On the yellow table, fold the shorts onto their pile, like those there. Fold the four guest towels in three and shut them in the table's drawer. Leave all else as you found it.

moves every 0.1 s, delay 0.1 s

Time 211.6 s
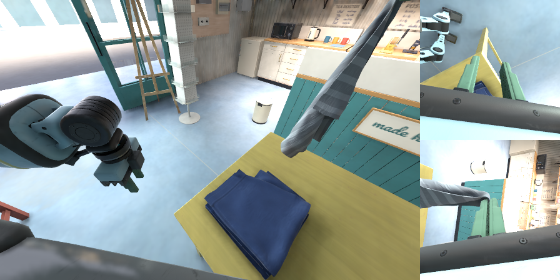C543 R598493350512550586507414550002e622526267 L448591303500600500497500600034e375548284 E509543

hold
hold
hold
hold
hold
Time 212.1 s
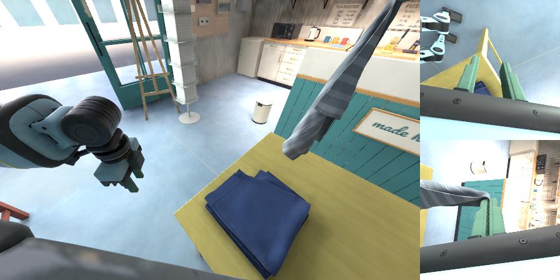C543 R598493350512550586507414550002e622526267 L448591303500600500497500600034e375548284 E509543

hold
hold
hold
hold
hold
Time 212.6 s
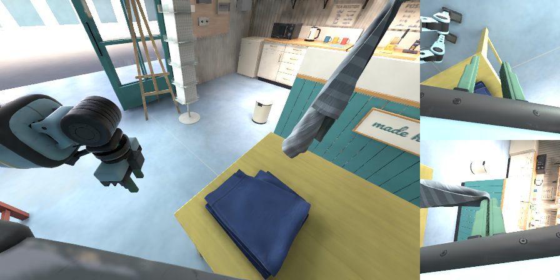C543 R598493350512550586507414550002e622526267 L448591303500600500497500600034e375548284 E509543

hold
hold
hold
hold
hold
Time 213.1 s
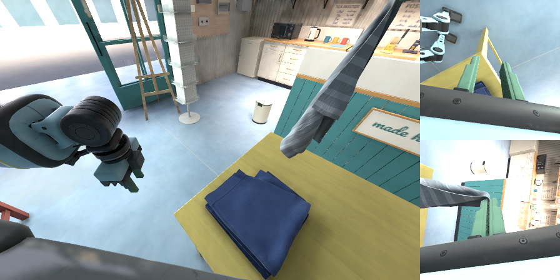C543 R598493350512550586507414550002e622526267 L448591303500600500497500600034e375548284 E509543

hold
hold
hold
hold
hold
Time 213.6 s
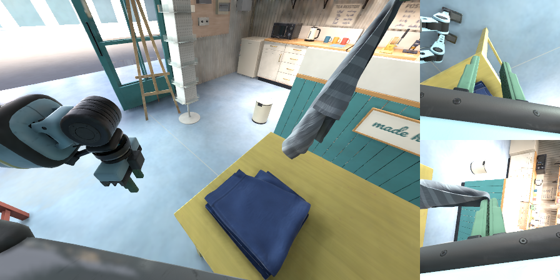C543 R598493350512550586507414550002e622526267 L448591303500600500497500600034e375548284 E509543

hold
hold
hold
hold
hold
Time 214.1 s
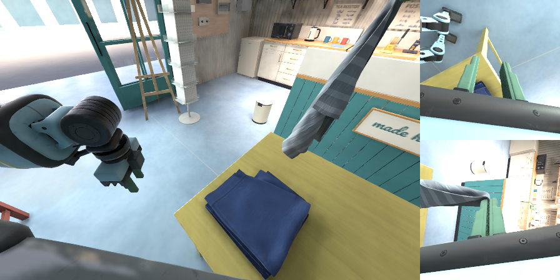C543 R598493350512550586507414550002e622526267 L448591303500600500497500600034e375548284 E509543

hold
hold
hold
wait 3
B499497495
B497492486
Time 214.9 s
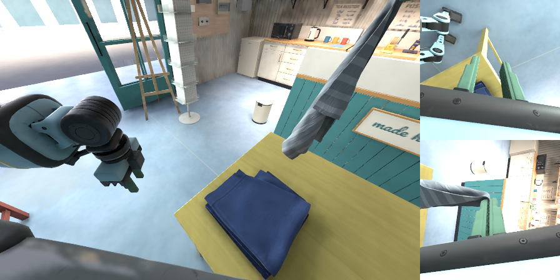C543 R598493350512550586507414550002e622526267 L448591303500600500497500600034e376548284 E509543

B494487475
B492482466
B490477458
B488474450
B486471444
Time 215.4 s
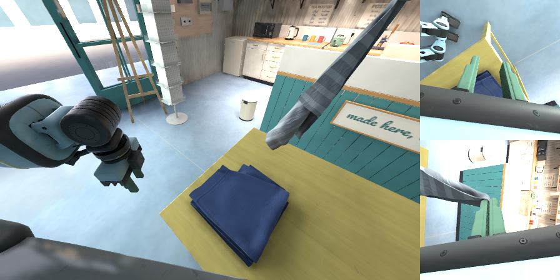C543 R598493350512550585507414550002e625526264 L449591303500600500497500600034e378548285 E509543

B485468439
B484466435
B484466434
B484466434
B484466435
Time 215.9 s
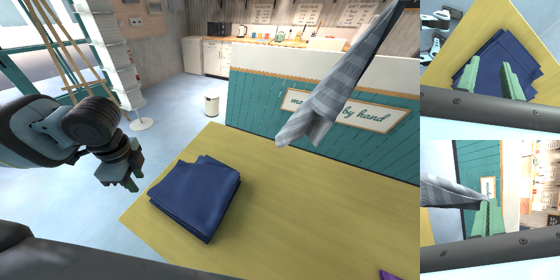C543 R598493350512550586507414550002e625526263 L448590303500600500497500600034e379548286 E508543

B484467437
B486470442
B487472447
B489476454
B491480462
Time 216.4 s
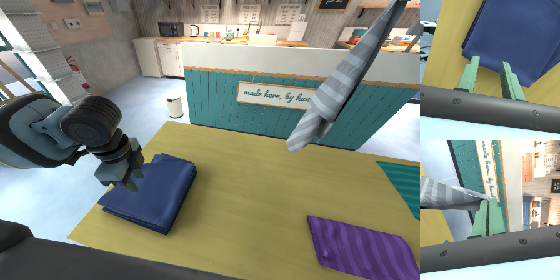C543 R598493350512550586507414550002e624526265 L448590303500600500497500600034e377548285 E508543

B494485472
B496490482
B498496491
hold
hold
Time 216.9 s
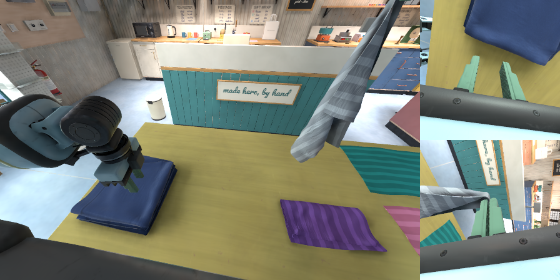C542 R598493350512550586507414550002e621526268 L448590303500600500497500600034e375548284 E508543

hold
hold
hold
hold
hold
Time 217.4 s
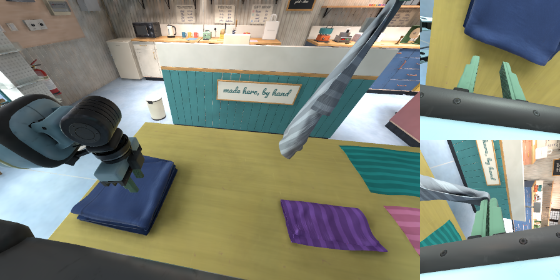C543 R598493350512550586507414550002e622526267 L448590303500600500497500600034e375548284 E509543

hold
hold
hold
hold
hold
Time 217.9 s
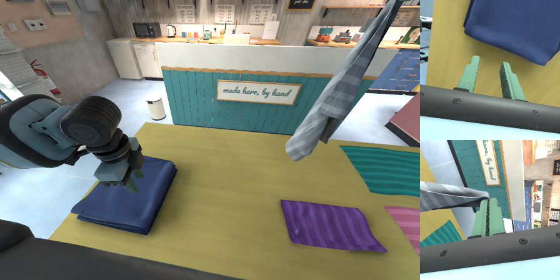C543 R598493350512550586507414550002e622526267 L448591303500600500497500600034e375548284 E509543

hold
hold
hold
hold
R494500500
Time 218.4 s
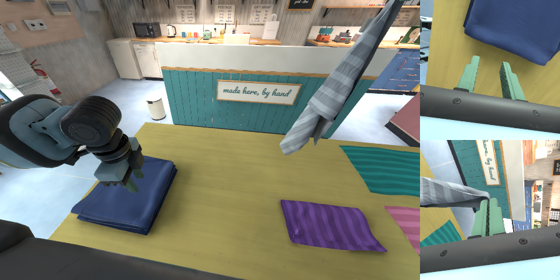C543 R598493350512550586507414550002e622526267 L448591303500600500497500600034e375548284 E509543

R487501500
R480502500
R476502500
R473502500499500500500
R473502500
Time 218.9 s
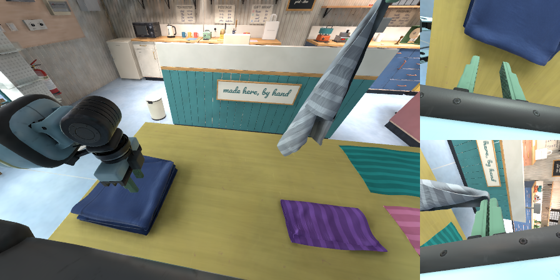C543 R587494350512551585507414550002e617526271 L448591303500600500497500600034e375548284 E509543

R472502500
R472502501e489496508
R473503501e488495508
R473503500499500501500e486494509
R473502500
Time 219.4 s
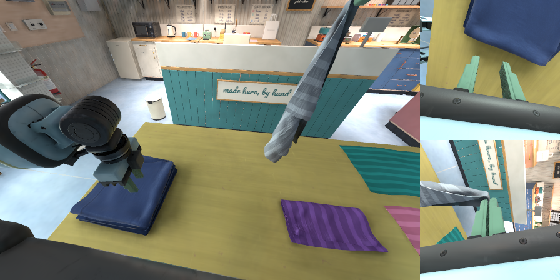C543 R574495351512551585507414551002e610523276 L448590303500600500497500600034e375548284 E509543

R474504501
R473501500
R472502500
R473502500499500500500
R473502500
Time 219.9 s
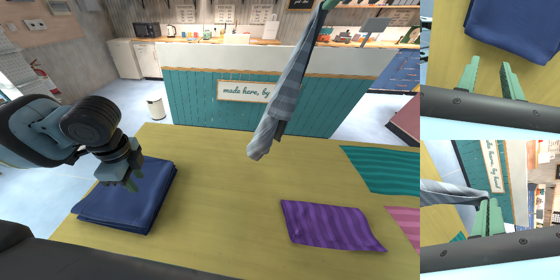C543 R559497351512552585507415552002e601521282 L448590303500600500497500600034e375548284 E509543

R473502500
R474502500e484495506
R479502500e487494504
R485501500
R493501500
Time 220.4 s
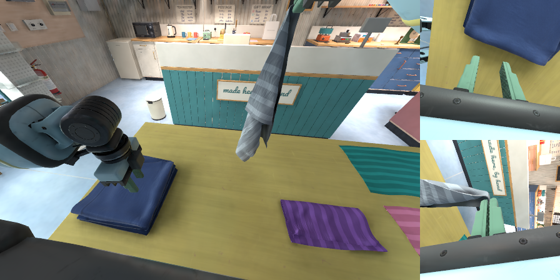C543 R545498351512553584507415552002e593519285 L448591303500600500497500600034e375548284 E509543

hold
R500500500
hold
hold
hold
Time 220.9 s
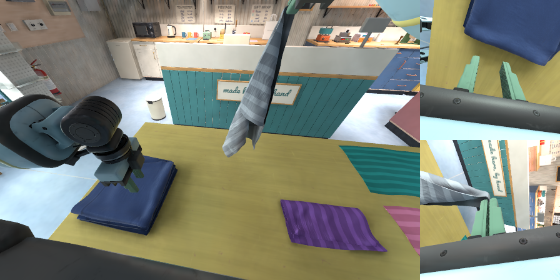C543 R544498351512553584507415552002e593519285 L448591303500600500497500600034e375548284 E509543

hold
hold
hold
hold
hold
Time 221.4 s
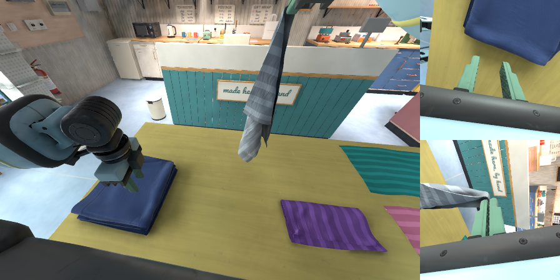C543 R544498351512553584507415552002e593519285 L448591303500600500497500600034e375548284 E509543

hold
hold
hold
hold
hold
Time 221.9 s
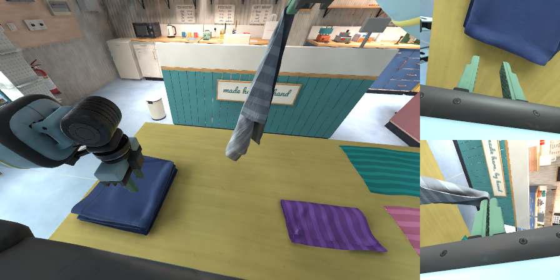C543 R544498351512553584507415552002e593519285 L448591303500600500497500600034e375548284 E509543

hold
hold
hold
hold
hold
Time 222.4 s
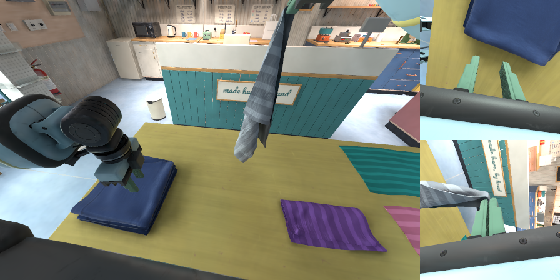C543 R544498351512553584507415552002e593519285 L448591303500600500497500600034e375548284 E509543

hold
hold
hold
hold
hold
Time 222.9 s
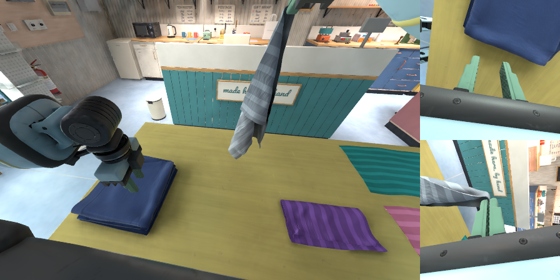C543 R544498351512553584507415552002e593519285 L448591303500600500497500600034e375548284 E509543

hold
hold
hold
hold
hold
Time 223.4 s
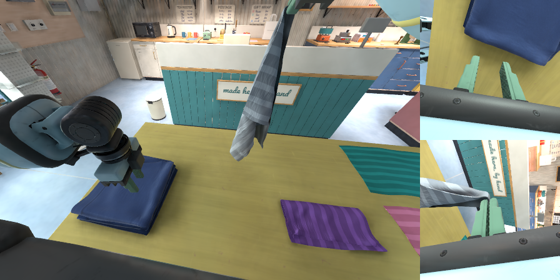C543 R544498351512553584507415552002e593519285 L448591303500600500497500600034e375548284 E509543

hold
hold
hold
hold
hold
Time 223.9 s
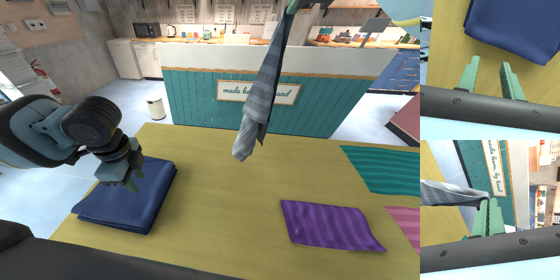C543 R544498351512553584507415552002e593519285 L448591303500600500497500600034e375548284 E509543

hold
hold
hold
hold
hold
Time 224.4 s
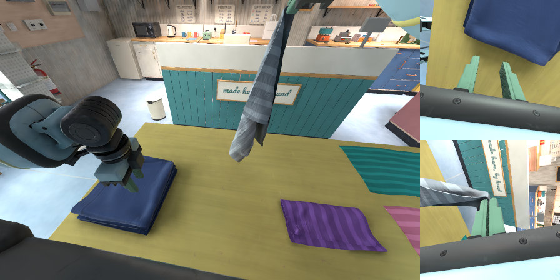C543 R544498351512553584507415552002e593519285 L448591303500600500497500600034e375548284 E509543

hold
hold
hold
hold
hold
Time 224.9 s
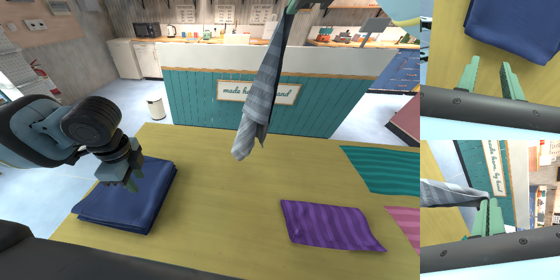C543 R544498351512553584507415552002e593519285 L448591303500600500497500600034e375548284 E509543

hold
hold
hold
hold
hold
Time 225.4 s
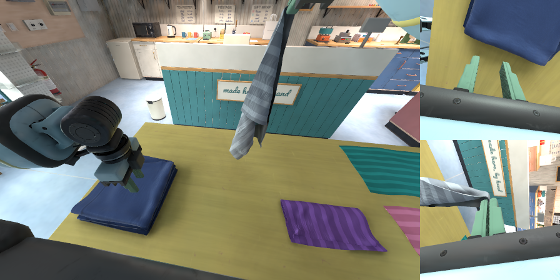C543 R544498351512553584507415552002e593519285 L448591303500600500497500600034e375548284 E509543

hold
hold
hold
hold
hold
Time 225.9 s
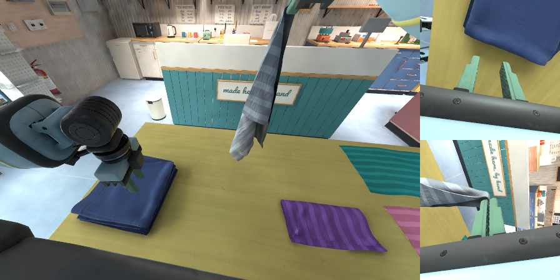C543 R544498351512553584507415552002e593519285 L448591303500600500497500600034e375548284 E509543

hold
hold
hold
hold
hold
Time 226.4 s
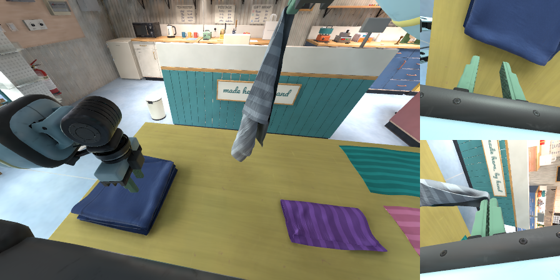C543 R544498351512553584507415552002e593519285 L448591303500600500497500600034e375548284 E509543

hold
hold
L505498505500501497496
L510495510499502493500
L516491516499502488500
L521489520499503485500
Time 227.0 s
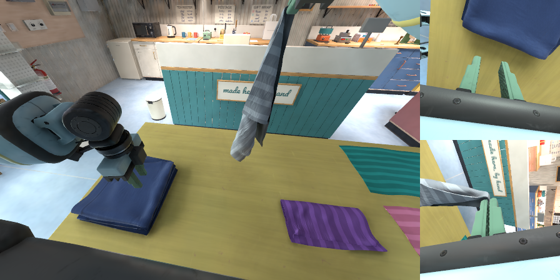C543 R544498351512553584507415552002e593519285 L453588307511599499499501600030e375548284 E509543

L523489521499503484500
L523488521499503484500
L523488521499503484500
L523488521499503484500
L523488520499503484500
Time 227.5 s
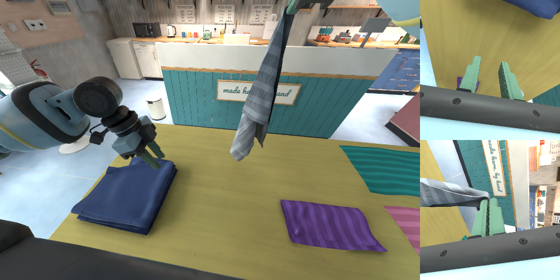C543 R544498351512553584507415552002e593519285 L466581321542590495507502600030e378551287 E509543

L524487519499503484500
L524487518499503484500
L523487518499503484500
L524487518499503484500e510506508
L524488518499503484500
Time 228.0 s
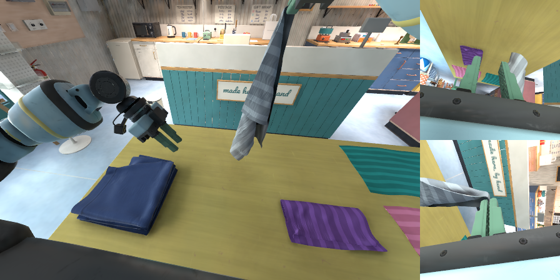C543 R544498351512553584507415552002e593519285 L478575330565575491513501599030e383555291 E509543

L524487517499502484500
L524487516498500484500
L524486517498500484500
L523486517498500484500
L524486516497499484500
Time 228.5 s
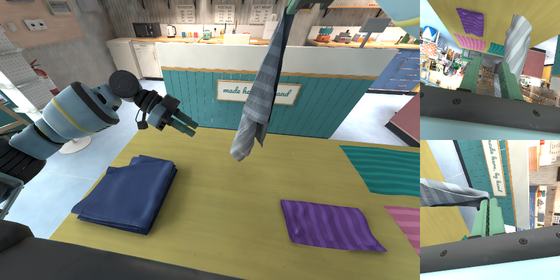C543 R544498351512553584507415552002e593519285 L491567340584552487515500599030e391562296 E509543

L524486515497499484500
L524486515498500484500
L524487515498500483500
L524486515497500483500e523515507
L523487514497500484500e523513507
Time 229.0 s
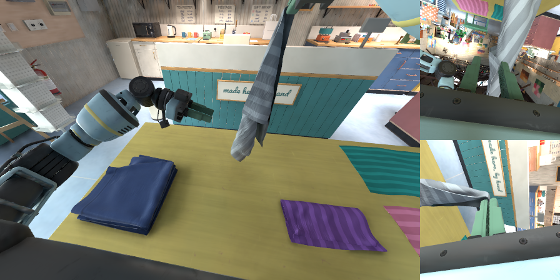C543 R544498351512553584507415552002e593519285 L504560348596523486515500599030e403570300 E509543

L518489511498500487500
L513492508499499491500
L507495504500499495500
L502499501
hold
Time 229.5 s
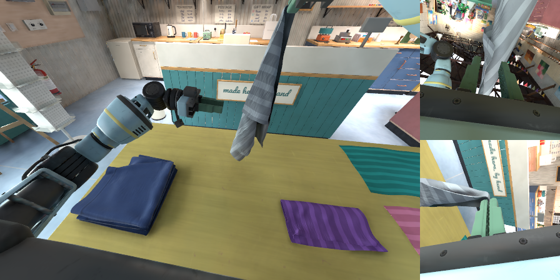C543 R544498351512553584507415552002e593519285 L510556352599509486514500599030e410574302 E509543

hold
L502501502500503500496
L505501503500506500500
L509501504499508501500
L510501504500510501500
L511501503500512500500
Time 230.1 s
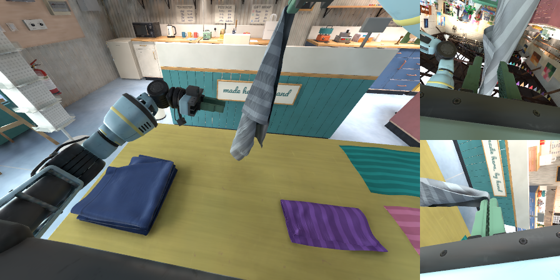C543 R544498351512553584507415552002e593519285 L513556353597509476524500597026e419571306 E509543

L511501502500512500500
L511501501500512500500
L511501501500512500500
L511501501500511500500
L511501500500511501500
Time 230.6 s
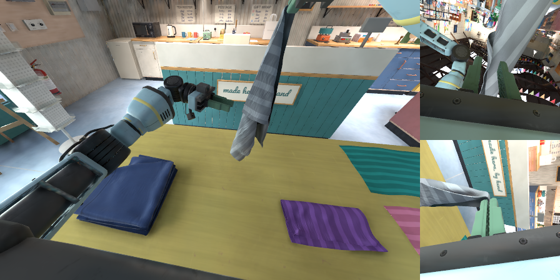C543 R544498351512553584507415552002e593519285 L519557354589509455546500589026e440562310 E509543

L511501499500508501500
L511501498500505500500
L511502496
L512501494
L512501492
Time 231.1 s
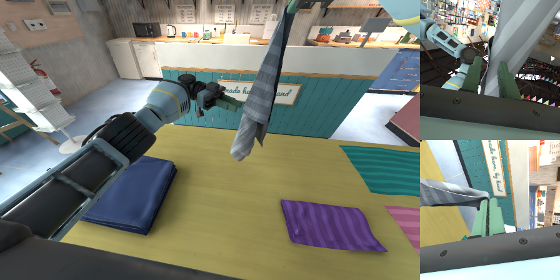C543 R544498351512553584507415552002e592519285 L525557353583509445555500583026e453555310 E509543

L512500490
L510500490
L507500493
L504500497
L501500499
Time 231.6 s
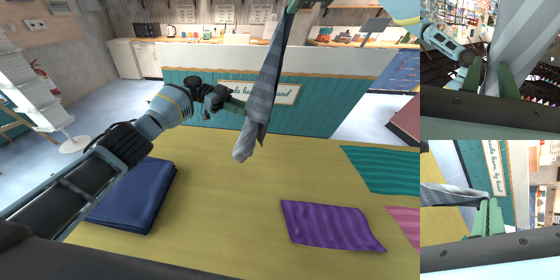C543 R544498351512553584507415552002e593519285 L531557348583509445555500584026e450560310 E509543

hold
hold
hold
hold
hold
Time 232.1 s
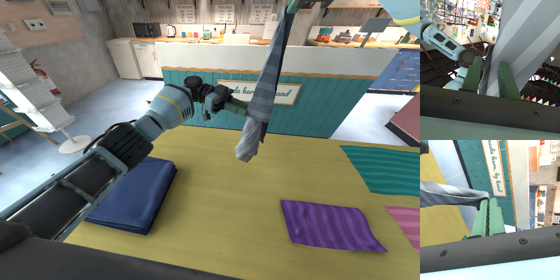C543 R544498351512553584507415552002e593519285 L531557348583509445555500584026e450561310 E509543

hold
hold
hold
hold
hold
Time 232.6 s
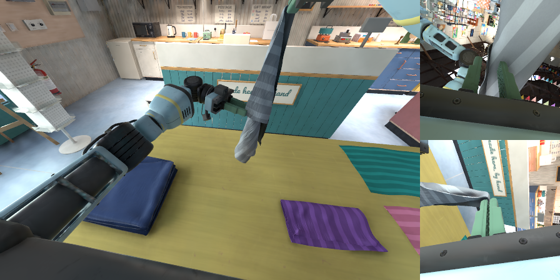C543 R544498351512553584507415552002e593519285 L531557348583509445555500584026e450561310 E509543

hold
hold
hold
hold
hold
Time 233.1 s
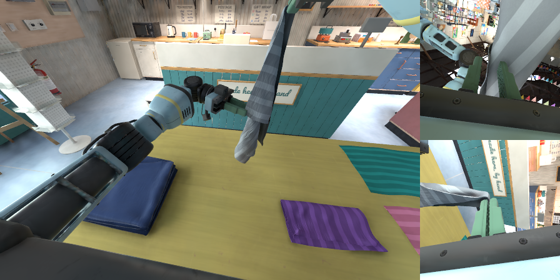C543 R544498351512553584507415552002e593519285 L531557348583509445555500584026e450561310 E509543

hold
L500500500500500500474
hold
hold
hold
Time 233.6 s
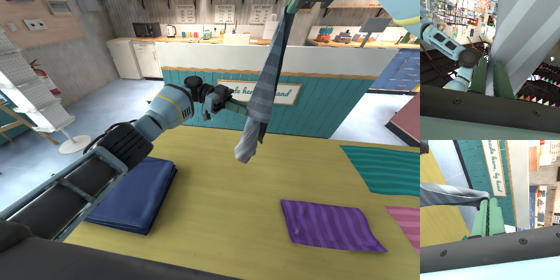C543 R544498351512553584507415552002e593519285 L531557348583509445555500584002e450561310 E509543

hold
hold
hold
hold
hold
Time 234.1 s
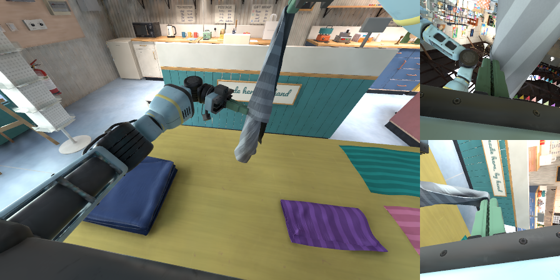C543 R544498351512553584507415552002e593519285 L531557348583509445555500584002e450561310 E509543

hold
hold
hold
hold
hold
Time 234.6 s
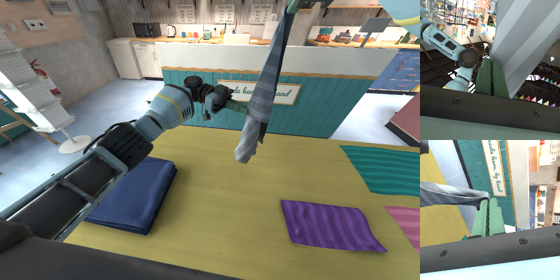C543 R544498351512553584507415552002e593519285 L531557348583509445555500584002e450561310 E509543

hold
hold
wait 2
R501502501 L497500501501498502500
R503504501499500500500 L493500502502496503500e480502502
R504506501 L487500504504493505500
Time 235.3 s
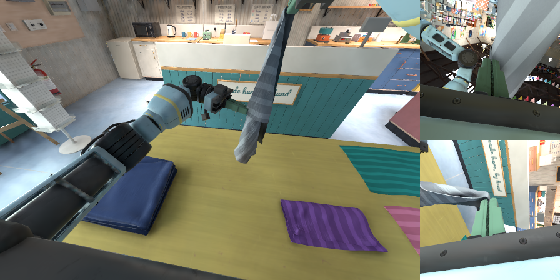C543 R545499351512553584507415553002e593519285 L529557349585512448552500585002e445561310 E509543

R504507501 L484499505505491506500
R505508502 L484500505505491507500
R506508502 L485499505504491507500
R506508501499501500500 L485498505505490507500
R505507501 L485499505505490507500
